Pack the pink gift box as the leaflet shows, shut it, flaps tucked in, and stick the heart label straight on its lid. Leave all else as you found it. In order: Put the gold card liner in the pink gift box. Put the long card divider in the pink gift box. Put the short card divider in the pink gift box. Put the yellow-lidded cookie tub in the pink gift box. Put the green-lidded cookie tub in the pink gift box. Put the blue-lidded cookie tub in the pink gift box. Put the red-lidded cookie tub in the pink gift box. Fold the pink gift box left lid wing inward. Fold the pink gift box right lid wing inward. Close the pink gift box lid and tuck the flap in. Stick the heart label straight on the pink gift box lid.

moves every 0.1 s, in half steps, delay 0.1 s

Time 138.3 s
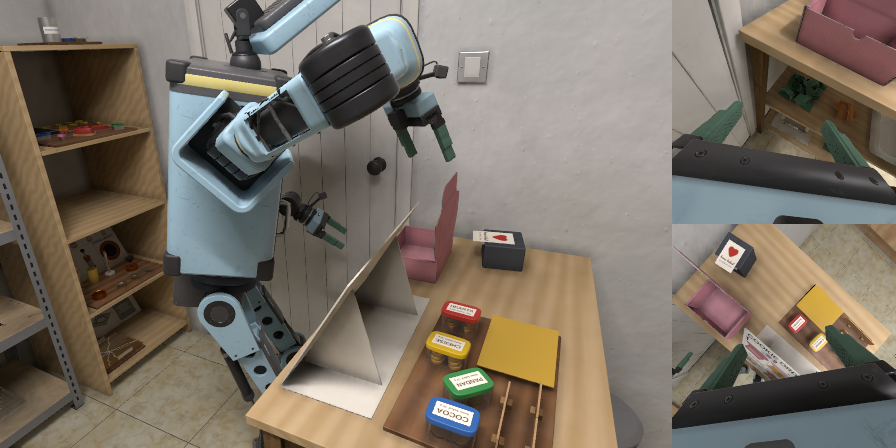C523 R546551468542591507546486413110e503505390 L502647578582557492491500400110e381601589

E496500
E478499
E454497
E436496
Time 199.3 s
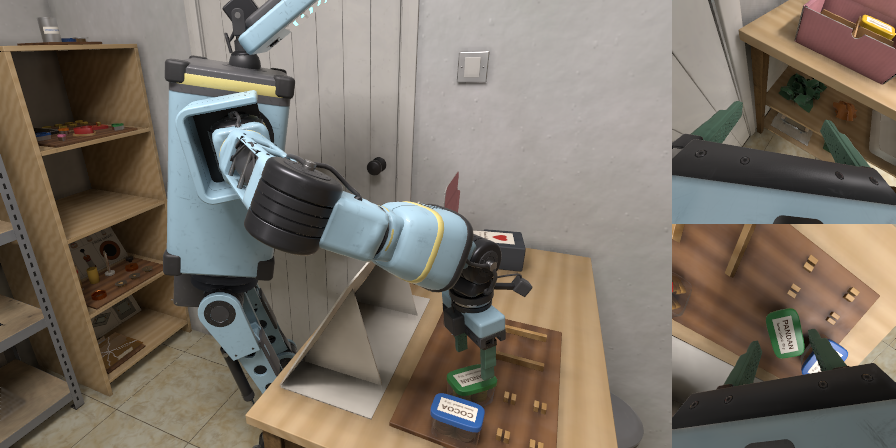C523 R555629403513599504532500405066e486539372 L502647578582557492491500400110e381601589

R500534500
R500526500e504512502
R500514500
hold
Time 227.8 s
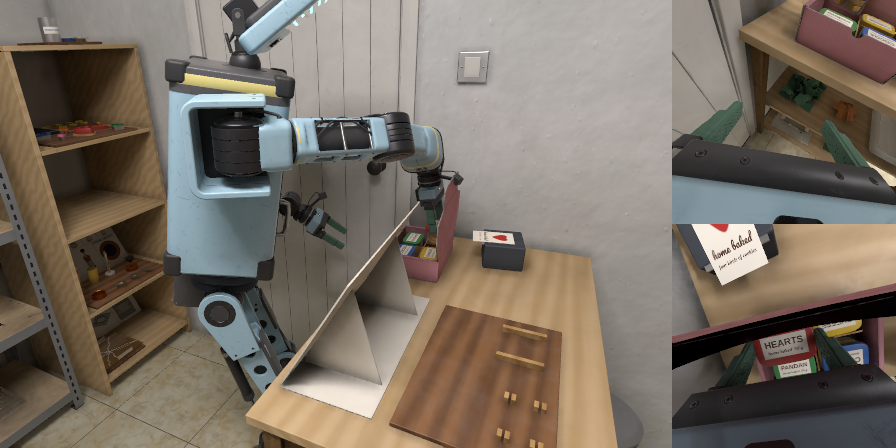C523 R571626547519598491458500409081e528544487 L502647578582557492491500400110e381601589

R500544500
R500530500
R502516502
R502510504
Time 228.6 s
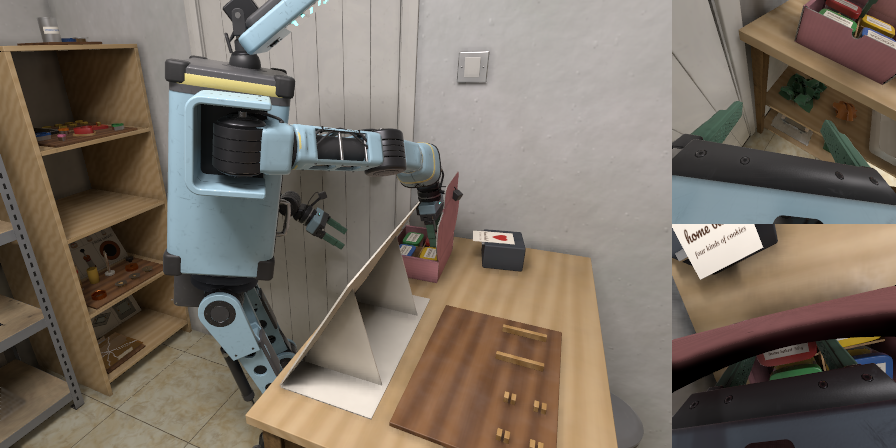C523 R571636547519598491458500409081e524553491 L502647578582557492491500400110e381601589

R498506496
R498506494
R498506498
R500508500
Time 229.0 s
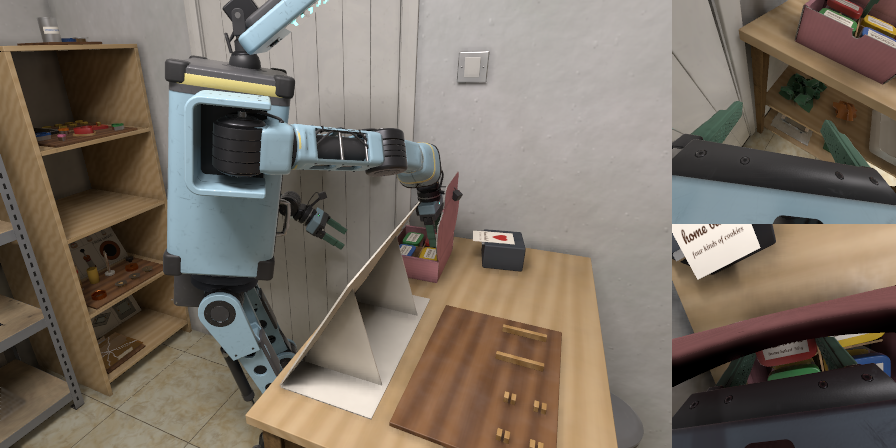C523 R571636547519598491459499409081e525553490 L502647578582557492491500400110e381601589

hold
hold
R502508502502500500510
R502508502502500500503
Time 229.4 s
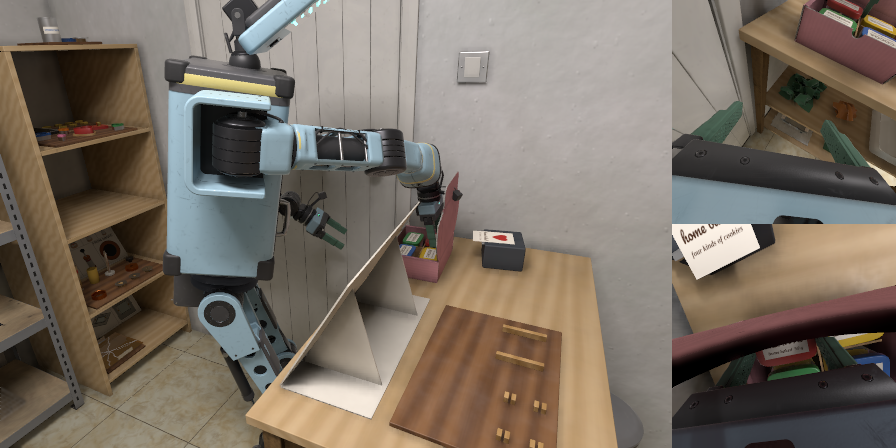C523 R571636547519598490459499409081e524553490 L502647578582557492491500400110e381601589

R500500500
R500486500
R502452502
R494424502502498500500
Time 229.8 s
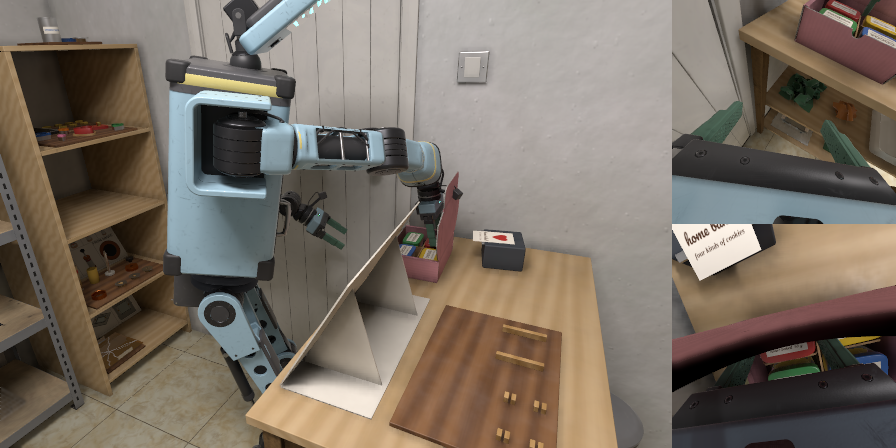C523 R571634547519598491459499409084e525552490 L502647578582557492491500400110e381601589

R478408501502490500500
R456406504502478500500
R438412503502468502500
R428412504502464502500e514424459
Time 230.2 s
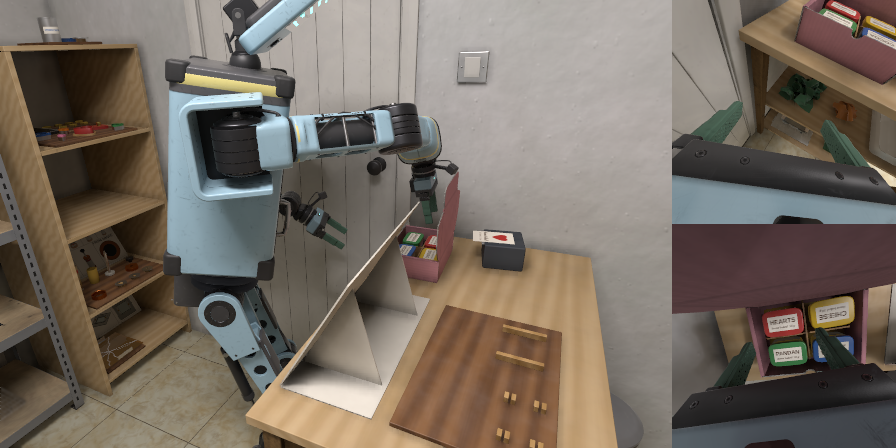C523 R564615547520598495469501405084e530538482 L502647578582557492491500400110e381601589

R424416504502462502500e506428464
R426418504502462502500
R434420502502462500500
R446430499502462500500
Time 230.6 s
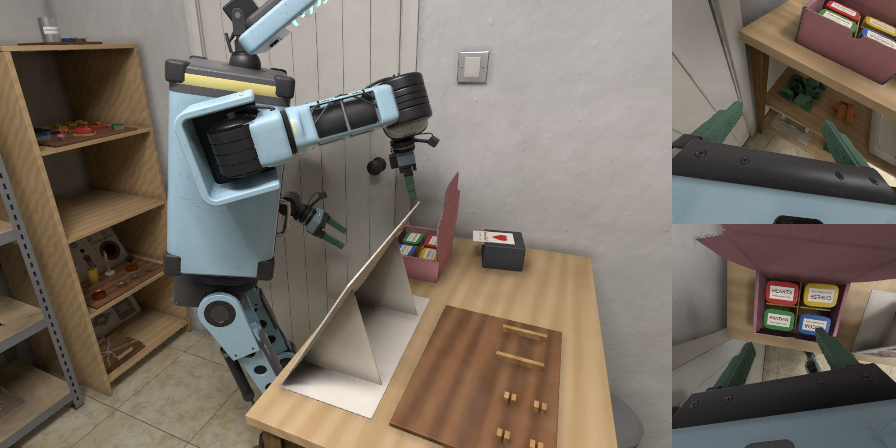C523 R549596548520598502497503400084e532523473 L502647578582557492491500400110e381601589

R460438494502462500500
R474444491500462500500
R491452489500462498460e500474470
R505460486502462498460e502480464
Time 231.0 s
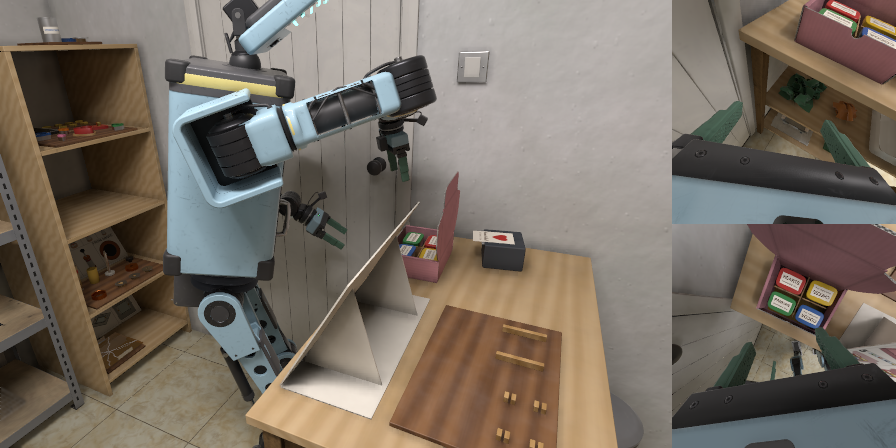C523 R541583547519598509526504403082e532515466 L502647578582557492491500400110e381601589

R519468481502462496460
R533474478502462496466
R547482477502464494500
R558490473502464494500
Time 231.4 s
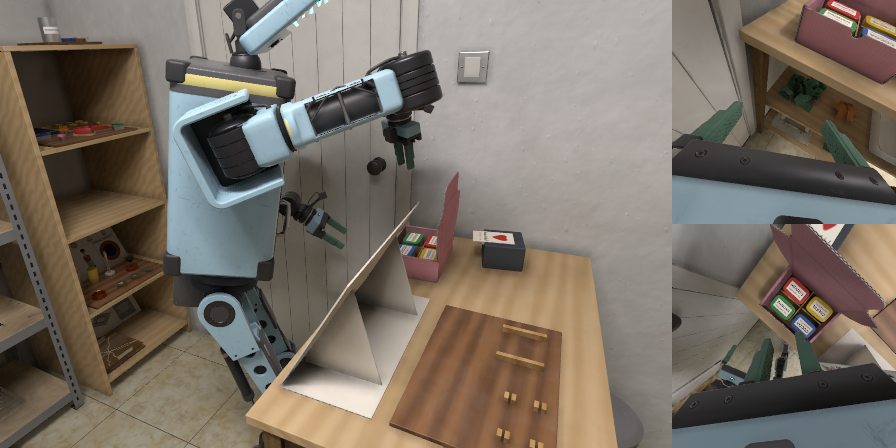C523 R546576542518597516552505415026e533513458 L502647578582557492491500400110e381601589

R564494471502464494500
R568496472502462494500
R570498474502462492500e504520468
R572498474504464492500e504518472
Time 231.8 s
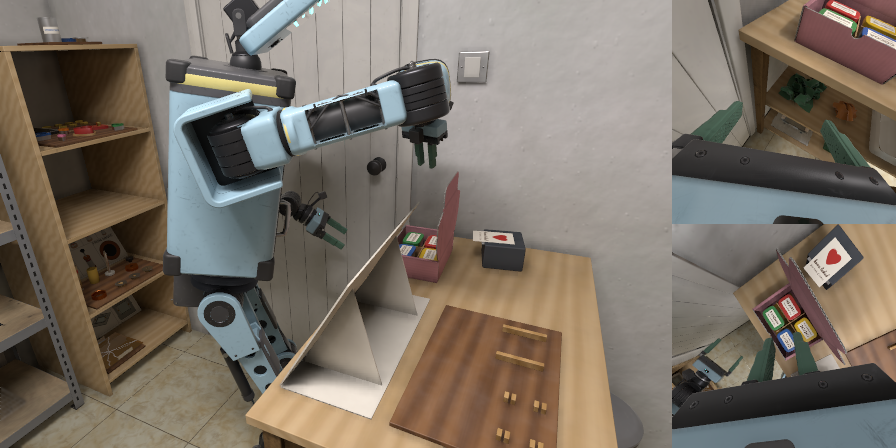C523 R560575536516596523574504433026e535517449 L502647578582557492491500400110e381601589

R569502484504464492500
R564512497502462492500
R548508507502472492500
R522504507500488494500
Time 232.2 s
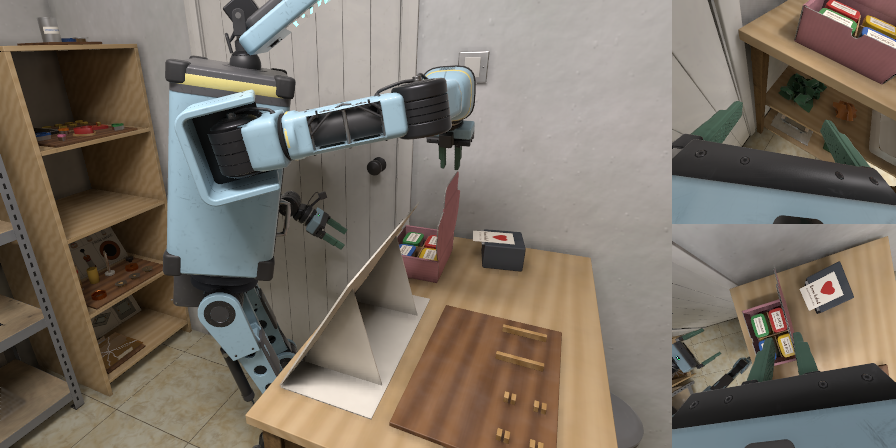C523 R575576534514594530590501456026e536523446 L502647578582557492491500400110e381601589

R504500502500496498500
hold
hold
R500502500
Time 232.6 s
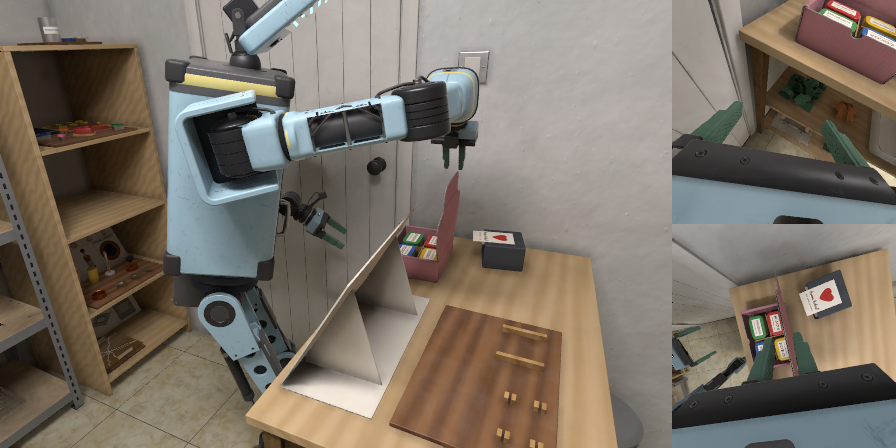C523 R576576534514594531591500459026e536524447 L502647578582557492491500400110e381601589

hold
hold
hold
R498500500
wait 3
R493512482500500502500
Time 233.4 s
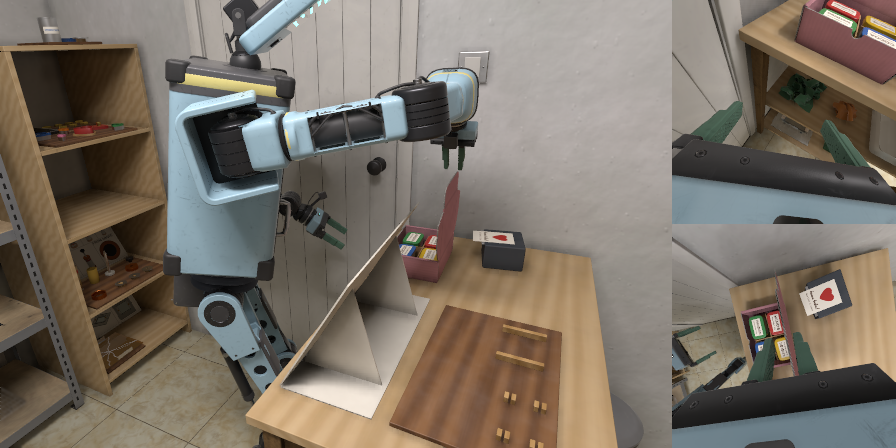C523 R576576535514594531591500459026e536524447 L502647578582557492491500400110e381601589

R486524463502500504500
R488534465
R491538477e499512476
R494542492
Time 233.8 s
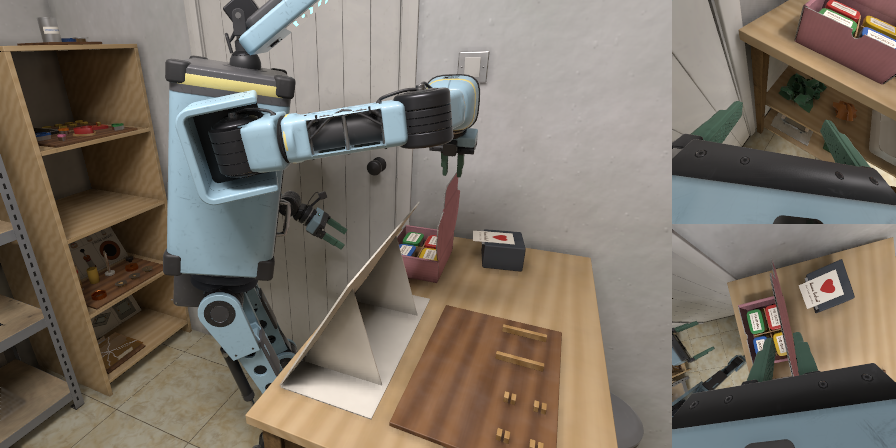C523 R574580529512594532591502458026e536527441 L502647578582557492491500400110e381601589

R498538498
R500526500
hold
hold
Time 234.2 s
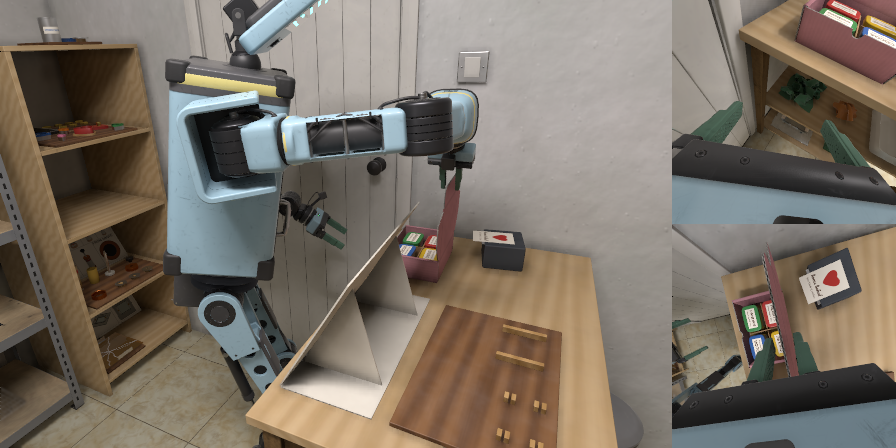C523 R573588528512594532591502459026e536530439 L502647578582557492491500400110e381601589

R500500500500500500474
R500500500
hold
hold
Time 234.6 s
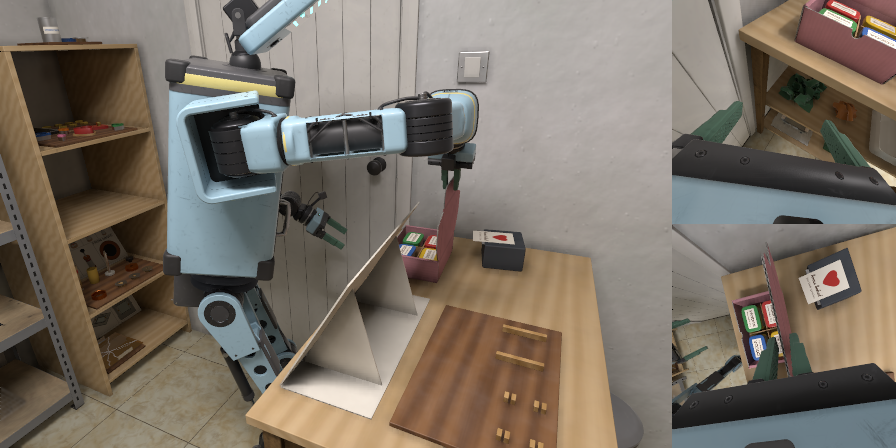C523 R573588528512594532591502459010e536530439 L502647578582557492491500400110e381601589

R498500500500500498500
R496502502495500486500
R492504504487500473500
R490506505486500467500
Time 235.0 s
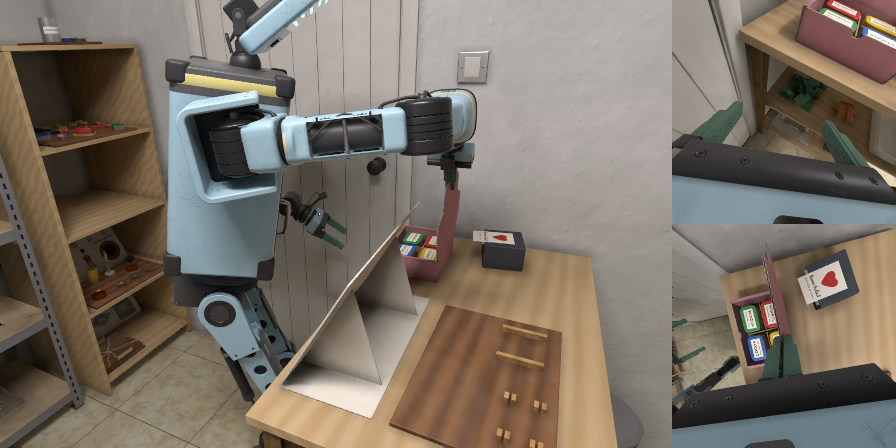C523 R573588528516594530591497459002e536529439 L502647578582557492491500400110e381601589

R490508505484500467500
R492510504484500465500
R494512504484500465500e498476532
R494514504484500465500e498480538
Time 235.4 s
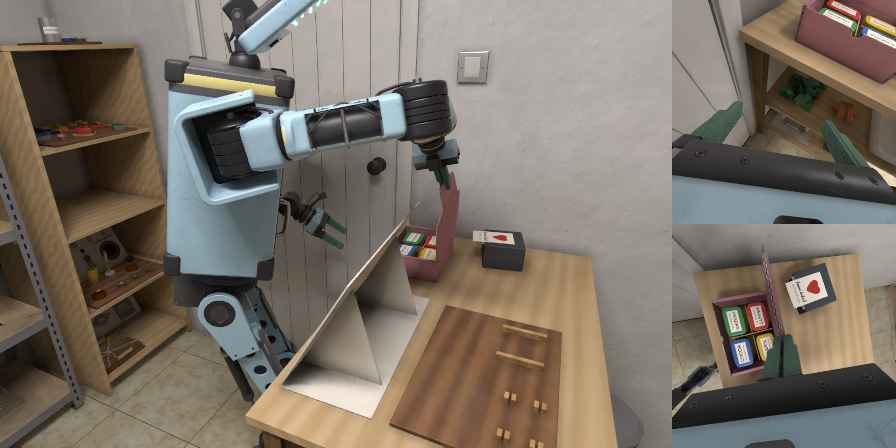C523 R570588529539590520587471460002e536523444 L502647578582557492491500400110e381601589

R494516504484500465500e498488542
R494518504484500467500
R494520504484500467500 L506496498502502502460
R494520502484500467500 L528484496510510509460
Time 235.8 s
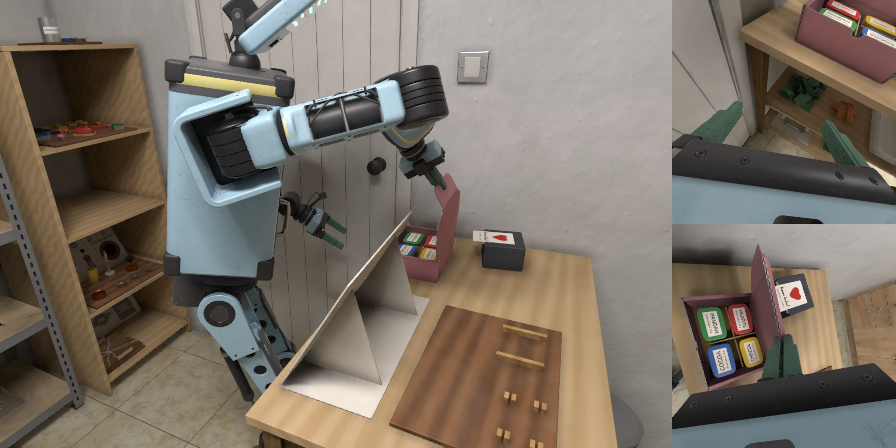C523 R569589530562578510576444465002e535519452 L502647578582557492491500400110e381601589

R494522502486500469500 L552470493515520515460
R496522502486500469500 L563462491519524519460
R496524502484500469500 L561462489521524521460
R496524502486500471500e491518558 L561462489521524521473
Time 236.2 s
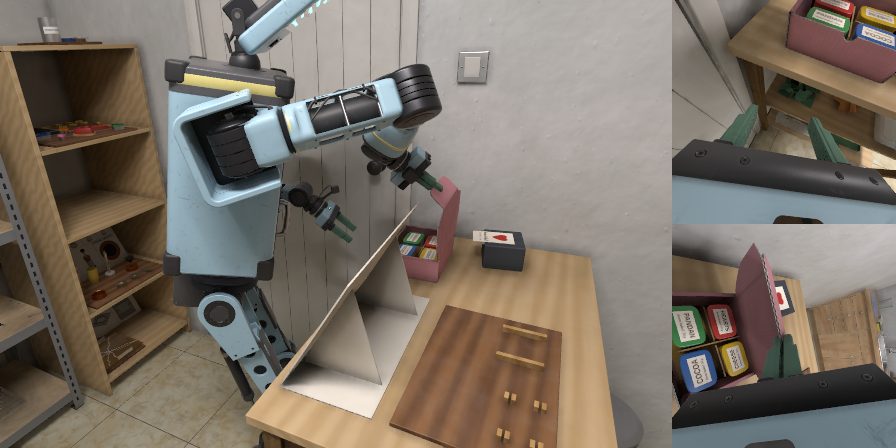C523 R567591530580559501557423473002e534520463 L511641577575565489478508403063e394607597

R498524500486500471500e489520555 L561464491521526519500
R498524500486500471500e487526553 L558464493521526519500
R498524500485500473500 L558462493521524521500
R498524500485500473500 L560462493521524521500
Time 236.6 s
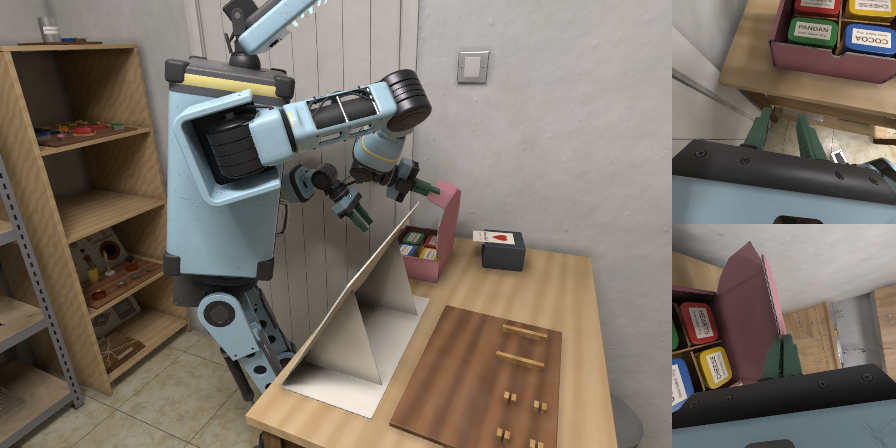C523 R566593531593536496535408483002e531524476 L524633575562577488459519411036e420613607

R498524500486500471500e496560530 L565460491519524521500
R498524500486502471500e501576512 L569456492519526521500
R498520498487502477520e502570502 L575452492519526519500
R496510500500502502500e507528484 L583446492519526519500
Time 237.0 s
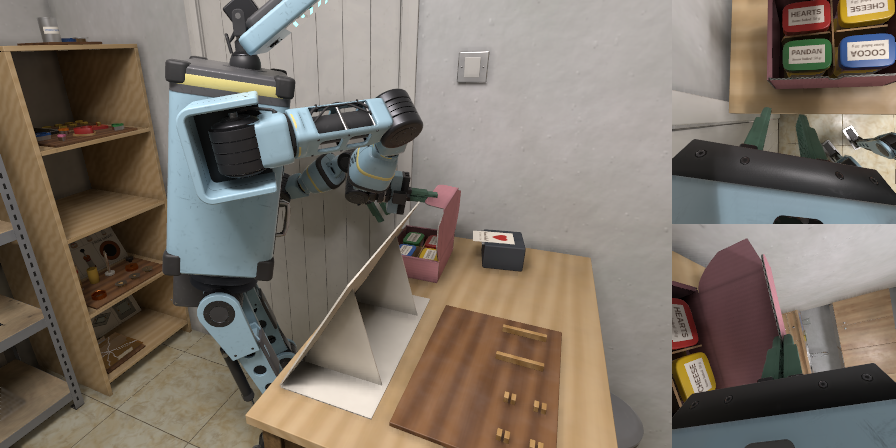C523 R565596531599510493509401495002e529535484 L537625573547588491440524424036e450611610

R488496503511502527500 L585446493517524519500
R475472509516500535500 L589440493515522517500
R463460516516500537500 L591440493513520515500
R461446522516502537500 L591440493509518513500e603414482
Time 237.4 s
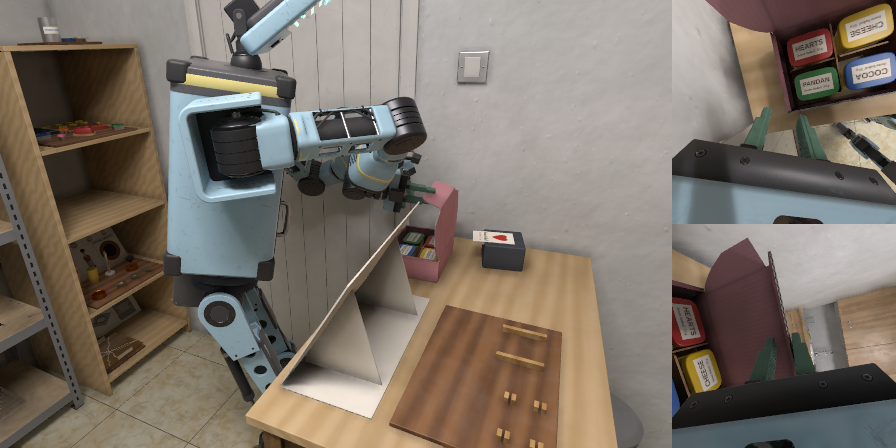C523 R562594533598520493520402491022e531536479 L555613571533594495424524440036e479600606

R463434524518504535500 L591444493505518512500e593408481
R469432516516506531500e501454476 L587448491505520514500
R476436507514508529509e497444480 L583454486505522516500
R489450485514510529500e502452462 L567464484505524516500
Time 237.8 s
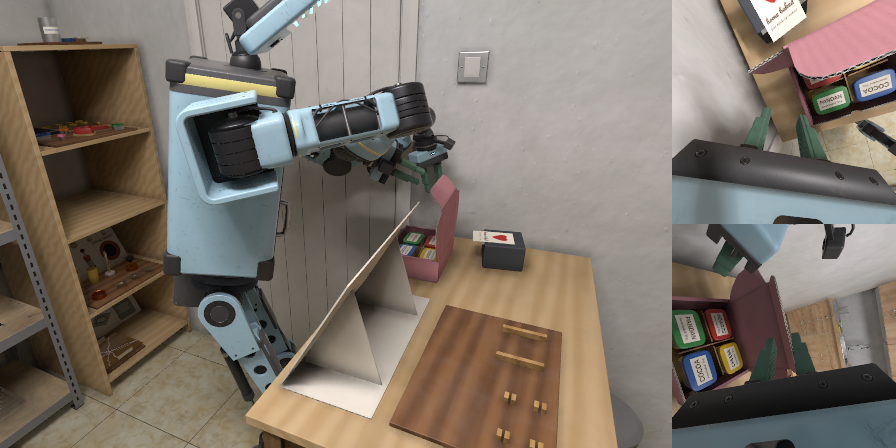C523 R554581537589546495544413478022e533526473 L575600570521598497413517453036e500580600

R502470460514512533500e512476435 L549482481505528518500
R511484441514514531500 L537492480505530518500
R516492433512514529500 L529496480505528518500
R518502427512514529500 L517500487503520514500
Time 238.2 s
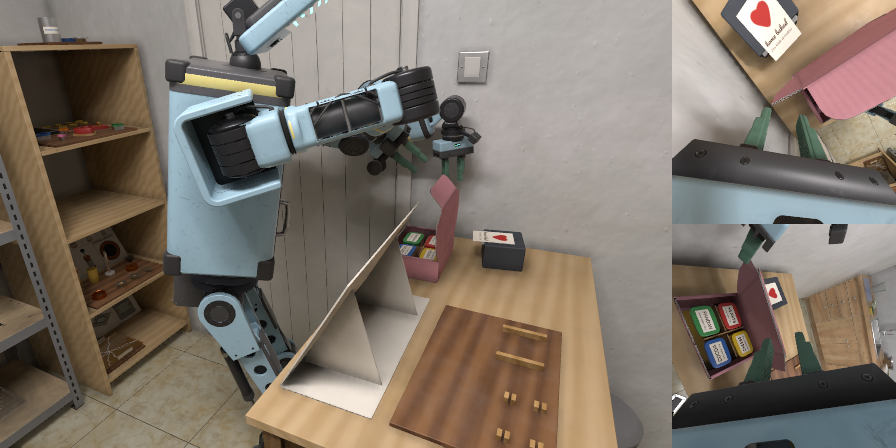C523 R554573530576565494559428464031e534520461 L587594566506600498404506473036e512561588

R520506419512514531500 L506500494
R523510413512514531500e498512396
R525512411512514533500 L500502502
R525514415510516533500
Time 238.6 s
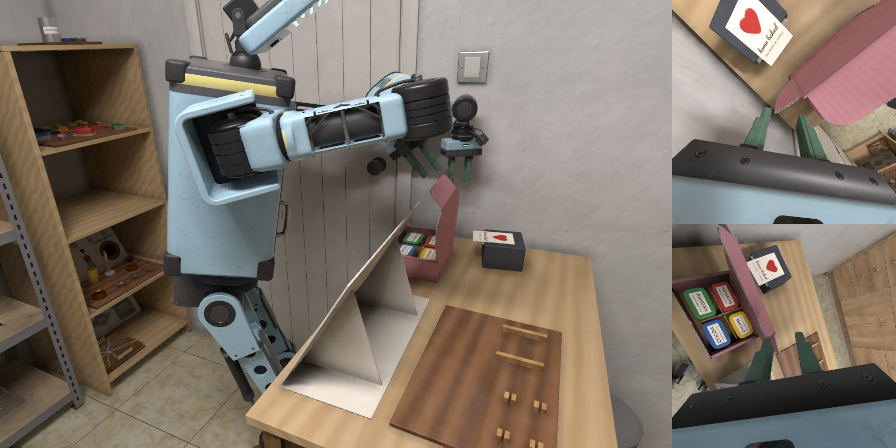C523 R558574512558581494569447451031e535522439 L589594564500600500402500482036e515553581

R522516419510516531500
R518520429510516531500
R513524441510516533500
R508532462510518533500
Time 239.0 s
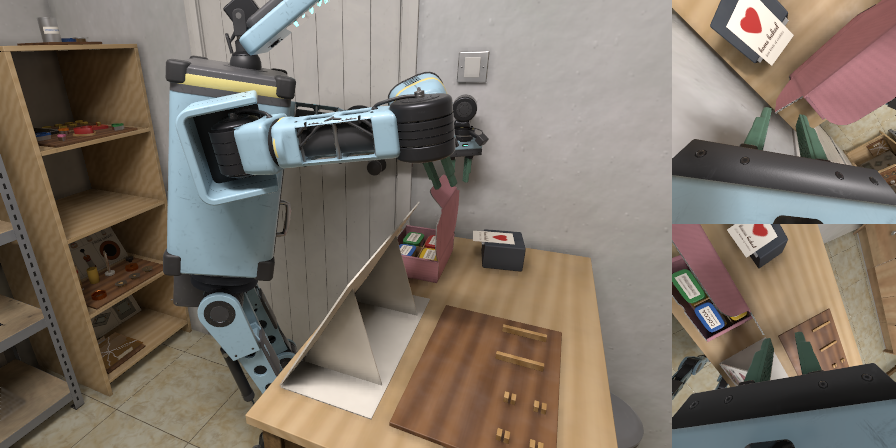C523 R562577495536593496573469439031e532527420 L589594564500600500402500481036e515554581

R501544486508518532500
R489556519506516532500e511526523
R477568553504518532500
R477558555503514524500
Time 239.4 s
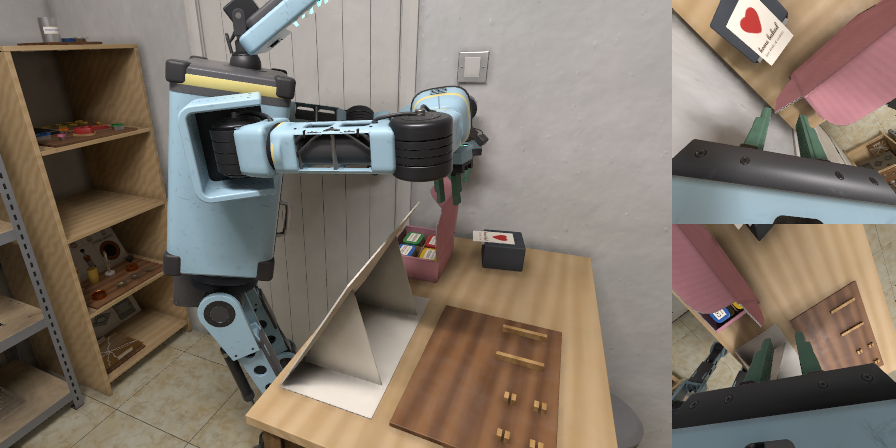C523 R562586491511599499569492429031e532533419 L589594564500600500402500481036e515554581

R488530531501506512500
hold
hold
hold
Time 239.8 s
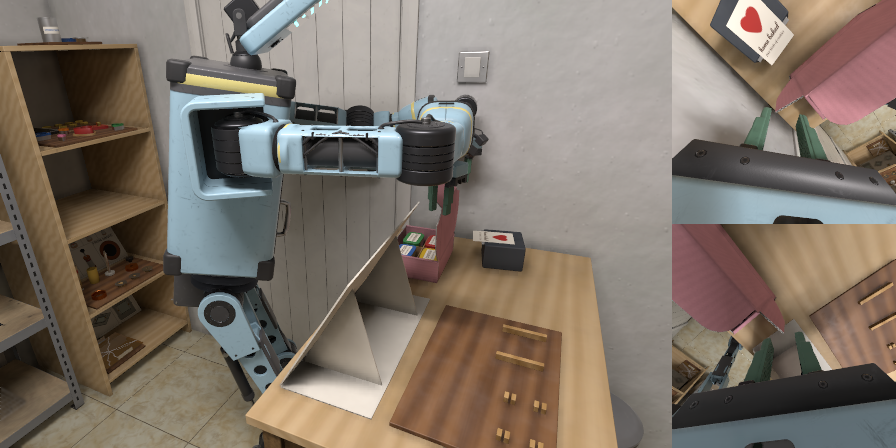C523 R559594499500600500565500424031e534538426 L589594564500600500402500481036e515554581

hold
hold
L500502500
hold
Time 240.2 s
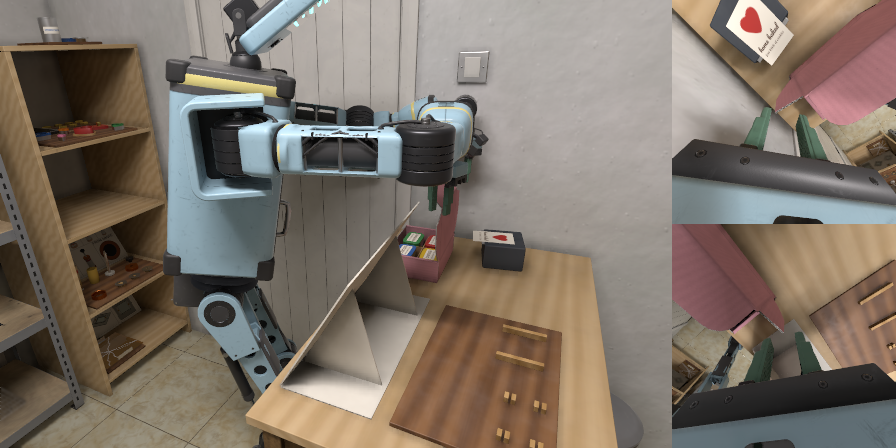C523 R559594499500600500565500424031e534538426 L589594564500600500402500481036e515554581

R502500500
hold
hold
R500520504500502500500 L506508504500488500506
R500538508 L510516509500476500500
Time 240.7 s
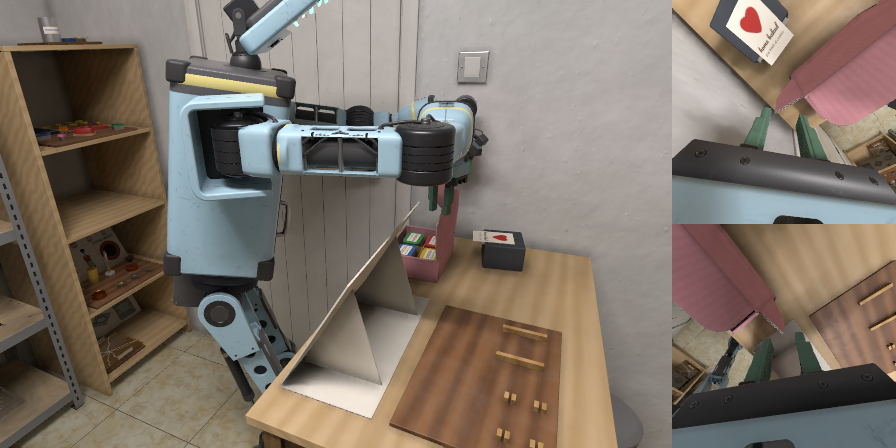C523 R560594499500600500565500424031e534538426 L589595564500600500402500480037e515554581

R502544506 L510528509500476500500
R502536502 L508534506500482498500
R500534500 L502540502
R498532502500502500489 L500538502500498500483
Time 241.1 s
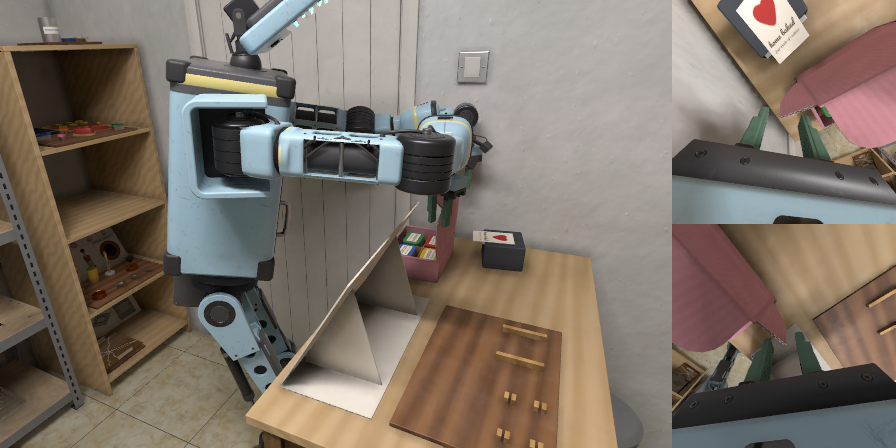C523 R560603500500600500565500424031e534542427 L591601566501600499406501465042e515554579

R494522504 L490526503
R490506505500500500488 L480508505500500500477
R485500509 L472500506
R485500511500500500486 L470500502500500500485
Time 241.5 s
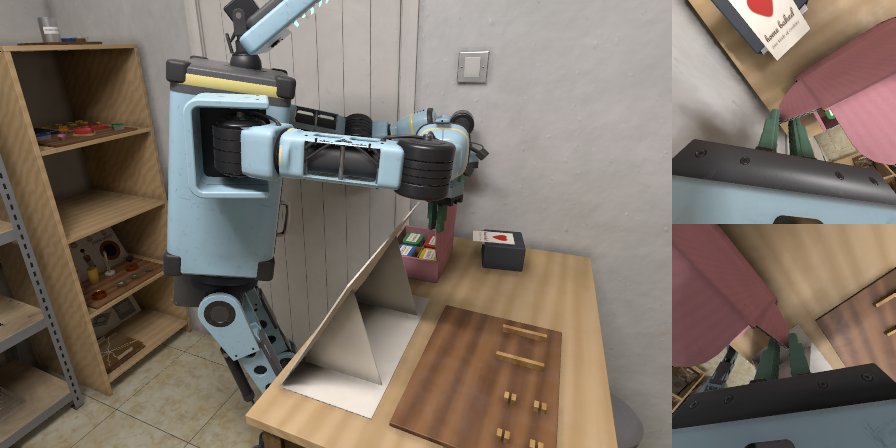C523 R558607501500600500564500423014e534545428 L588605567501600500406501465015e513560582

R487500511 L470500496
R489500511500502500500 L474500495
R491500514500516502500e503494510 L482500499500488500500
R493500518500530502500 L490500501500478500500
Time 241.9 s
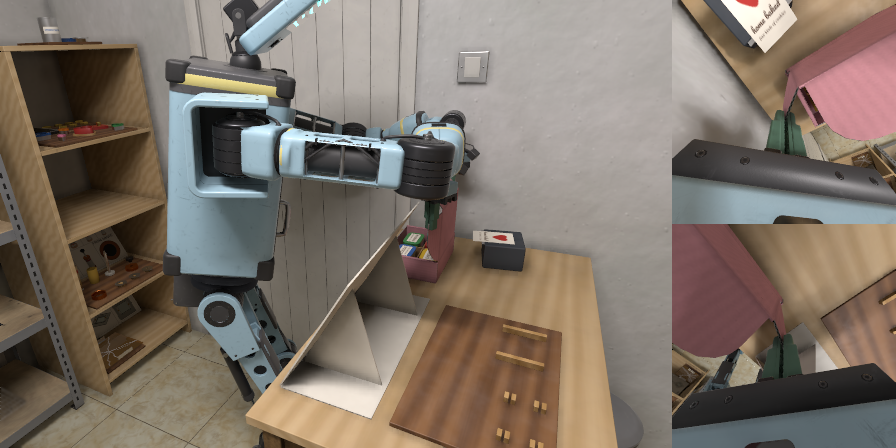C523 R555607503500600500563500422002e535545429 L582605566501600500406501465002e510568588

R495500520500536500500 L492500502500474502500
R495500522500536500500 L494500502500474500500
R495500522500538500500 L494502500500474498500
R495500520500538498500 L492502500498474498500
